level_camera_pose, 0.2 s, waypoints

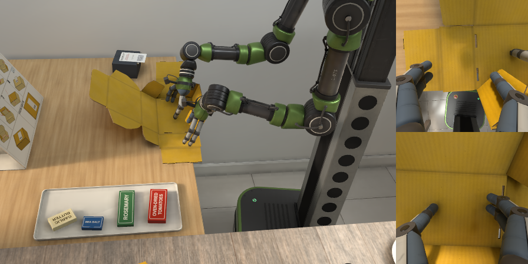R -48 1074 1442, -35 94 -5, -25 -4 97, 90, tips 0 -54 146, 12 53 146, -12 53 147. L 19 1051 1269, -40 92 0, 2 0 100, 109, tips 0 63 146, 12 -63 147, -12 -63 147. Base. Camera 1096, 3 64 77, 100 -5 0
R488769610465594495475496597090t500500500i500500500m500500500 L505763567460592500502500600109t500500500i500500500m500500500 B500500500

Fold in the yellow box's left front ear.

R488772611466594496476495597091t500499501m500498500 L508767573455589500502501600111t500502500
